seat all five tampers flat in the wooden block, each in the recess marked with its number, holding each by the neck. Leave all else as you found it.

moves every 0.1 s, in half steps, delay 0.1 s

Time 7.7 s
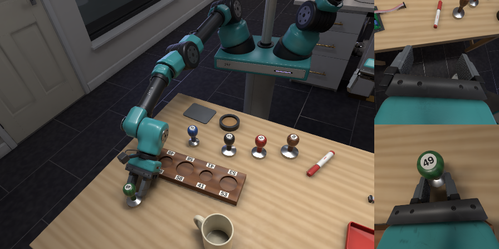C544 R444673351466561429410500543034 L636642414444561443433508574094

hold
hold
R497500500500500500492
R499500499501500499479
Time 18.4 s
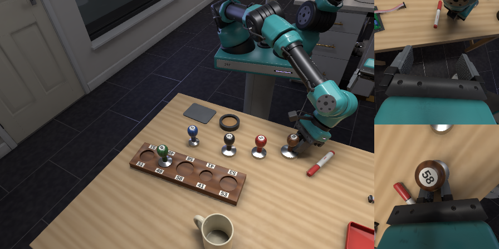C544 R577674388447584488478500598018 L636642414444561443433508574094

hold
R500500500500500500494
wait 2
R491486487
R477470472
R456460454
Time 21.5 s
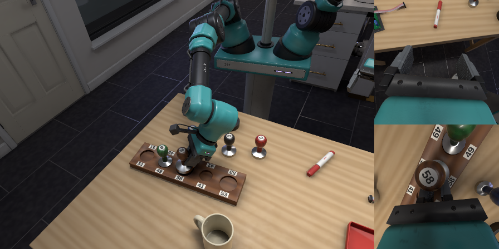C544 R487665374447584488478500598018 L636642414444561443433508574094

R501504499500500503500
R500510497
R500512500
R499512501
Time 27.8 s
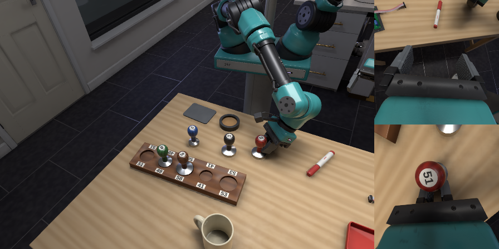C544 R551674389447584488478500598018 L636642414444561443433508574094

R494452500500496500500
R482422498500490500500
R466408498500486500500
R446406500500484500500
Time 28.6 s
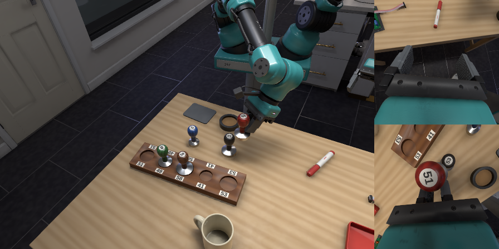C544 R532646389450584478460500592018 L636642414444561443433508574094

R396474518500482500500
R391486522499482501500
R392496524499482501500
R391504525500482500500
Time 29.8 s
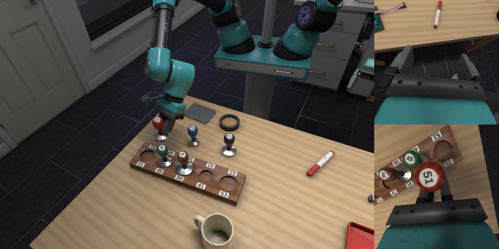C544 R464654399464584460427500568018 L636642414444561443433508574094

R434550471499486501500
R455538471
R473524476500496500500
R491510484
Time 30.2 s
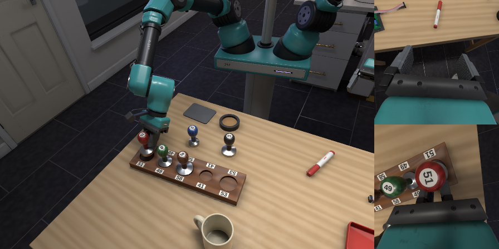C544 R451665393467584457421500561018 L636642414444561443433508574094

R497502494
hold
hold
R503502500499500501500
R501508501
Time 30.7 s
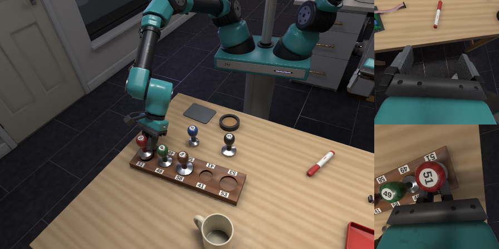C544 R451665392467584457421500561018 L636642414444561443433508574094

R501512501
R500514500
R500514500
R500516500
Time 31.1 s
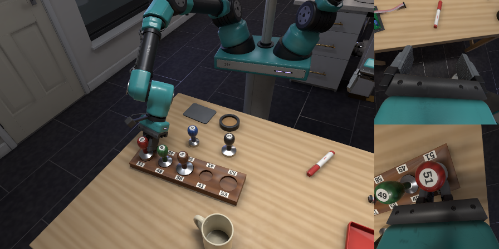C544 R451668392467584457421500561018 L636642414444561443433508574094

R500510500
hold
hold
R500502500500500500515
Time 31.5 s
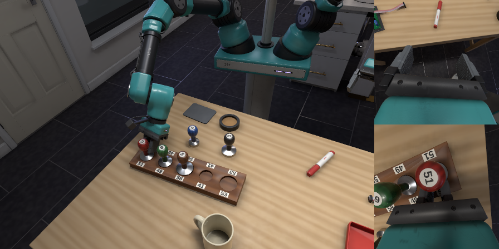C544 R451670392467584457421500561018 L636642414444561443433508574094

hold
hold
hold
hold
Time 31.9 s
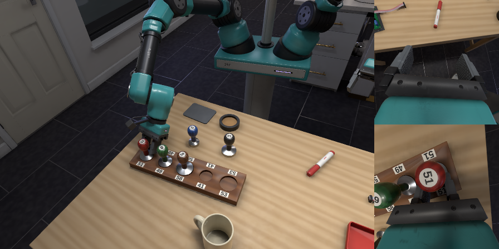C544 R451670392467584457421500561033 L636642414444561443433508574094

hold
R510484518500504500521
R522468534500510500500
R541454546500522500500
R555452550501530499500
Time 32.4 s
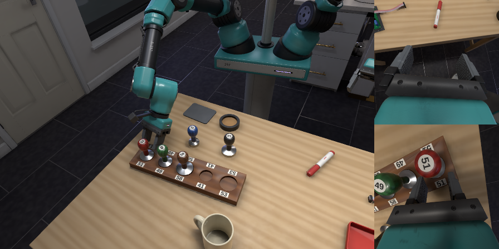C544 R456665399463584459426500567054 L636642414444561443433508574094

R570444542500534500500
R578450533500536500500
R588458518501536499500
R592466509503536500500
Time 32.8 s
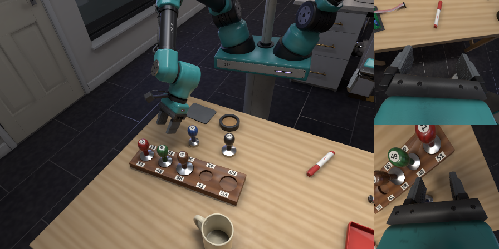C544 R469655406455584468443501582054 L636642414444561443433508574094

R598478501503536500500
R598488498501536499500
R591502499500534500500
R582510502500528500500
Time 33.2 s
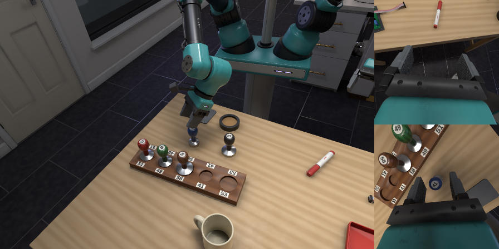C544 R490650407449584482467501594054 L636642414444561443433508574094

R563516505503518500500
R544512507501510501500
R522510504500504500500
hold
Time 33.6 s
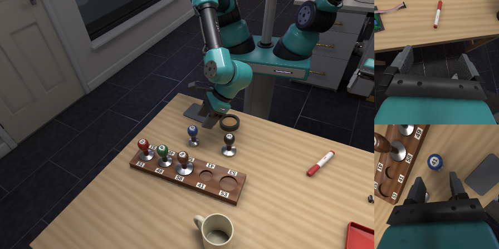C544 R502653408446584488479500598054 L636642414444561443433508574094

hold
hold
R492520500
R485540498
R478556496
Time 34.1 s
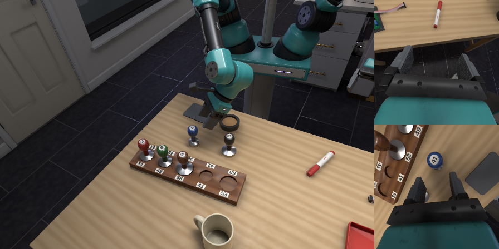C544 R501656408447584488479500598054 L636642414444561443433508574094

R476562494
R476560494
R480552496500500500481
R485538498
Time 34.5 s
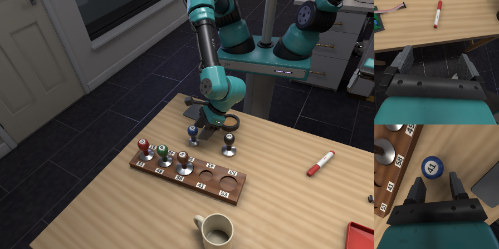C544 R497668407447584489479500598054 L636642414444561443433508574094

R490526498
R496512498
hold
hold
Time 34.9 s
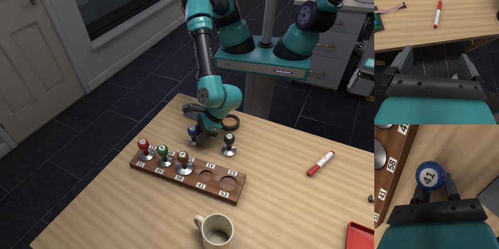C544 R494674406447584489479500598035 L636642414444561443433508574094

hold
hold
hold
R500500500500500500492
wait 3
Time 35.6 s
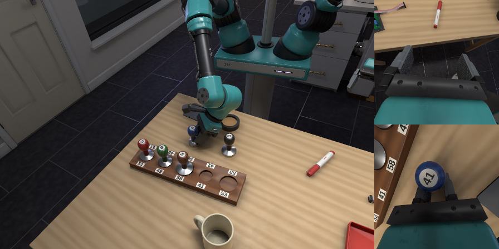C544 R494674406447584489479500598027 L636642414444561443433508574094

R500500500500500500487
hold
hold
R500502500
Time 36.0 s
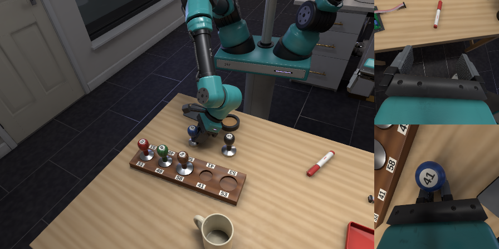C544 R494674406447584489479500598018 L636642414444561443433508574094

R500502500500500500494
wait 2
R502482496
R503462489500498500500
R506444468500496500500
R512442444500496500500
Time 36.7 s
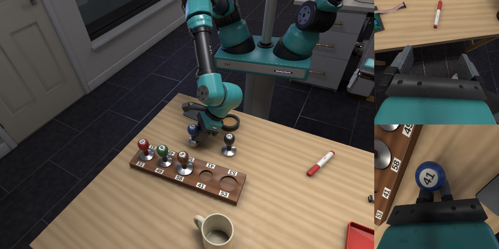C544 R495670405447584488478500598017 L636642414444561443433508574094

R517454423500494500500
R519472408499494501500
R520488399499494501500
R521500401499494501500
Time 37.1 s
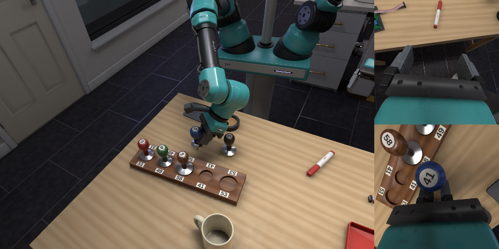C544 R498661390448584487474500597017 L636642414444561443433508574094

R519512410499494501500
R515520424499494501500
R510522445
R506520468
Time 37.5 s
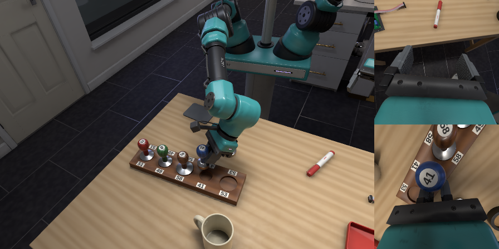C544 R503662371448584484470499596017 L636642414444561443433508574094

R502510485
hold
hold
R500506500
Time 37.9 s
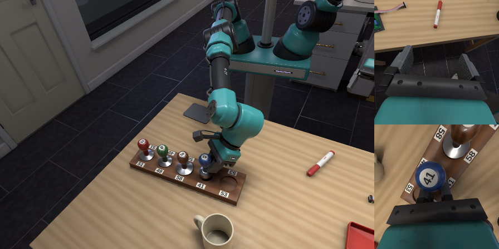C544 R504665366448584484470500595017 L636642414444561443433508574094

R500512497
R500516497
R500514500
R500516500
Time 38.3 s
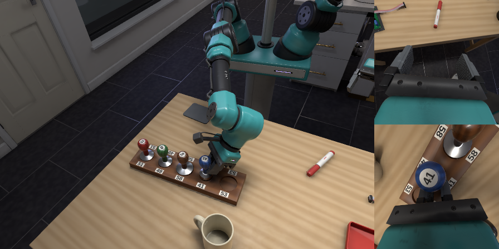C544 R504667366448584484470500595017 L636642414444561443433508574094

R500516500
R500512500
hold
hold
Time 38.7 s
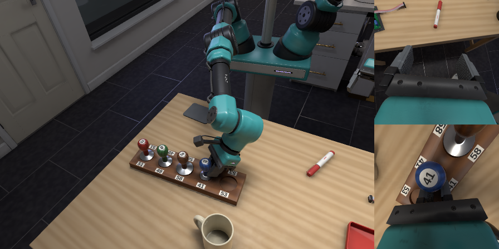C544 R504670366448584484470500595017 L636642414444561443433508574094

R500502500501500499515
hold
hold
hold
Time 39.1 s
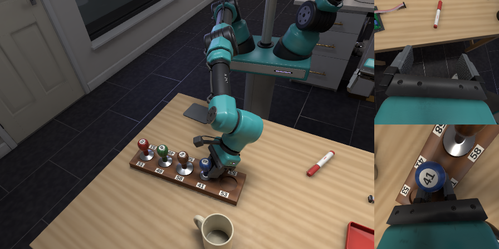C544 R504670366448584484470499595031 L636642414444561443433508574094

hold
hold
R511482503500502500522
R525462510500504500500
R540440518500510500500
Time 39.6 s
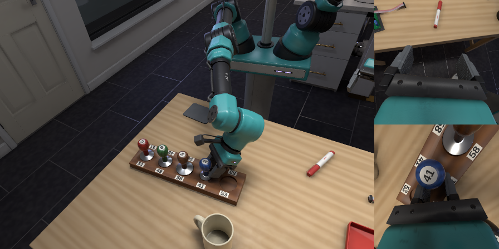C544 R505668366448584485471500596037 L636642414444561443433508574094

R549434528500514500500
R557432540500516500500
R558442550500516500500
R560464564500518500500
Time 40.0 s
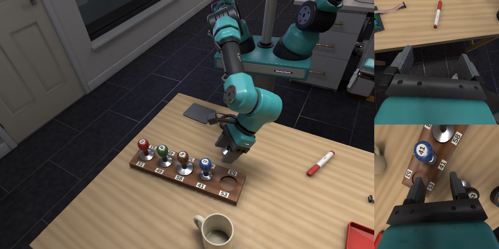C544 R516654374447584489481500598054 L636642414444561443433508574094

R561484571500518500500
R559502565501516499500
R551512557501514499500
R540514542
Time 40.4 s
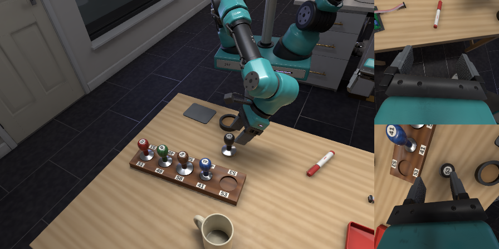C544 R530652389446584496494500600054 L636642414444561443433508574094

R531512529500504500500
R518508514
hold
hold
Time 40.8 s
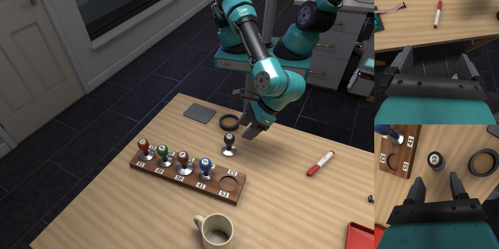C544 R534653393445584497495501600054 L636642414444561443433508574094

hold
R492520500
R484542501
R479558500
R477562499
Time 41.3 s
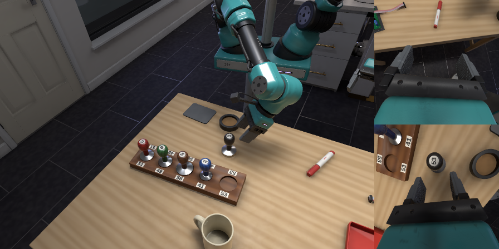C544 R532658393446584497496500600054 L636642414444561443433508574094

R475562499
R479550500500500500480
R486538499
R490526501
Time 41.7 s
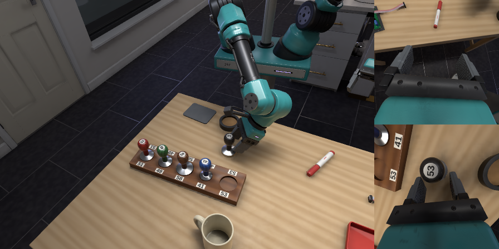C544 R527670393446584497496500600049 L636642414444561443433508574094

hold
R500504500
hold
hold
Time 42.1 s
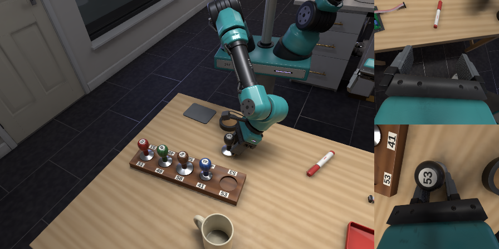C544 R526674393446584497496500600034 L636642414444561443433508574094

R500500500500500500492
R499500499
hold
hold
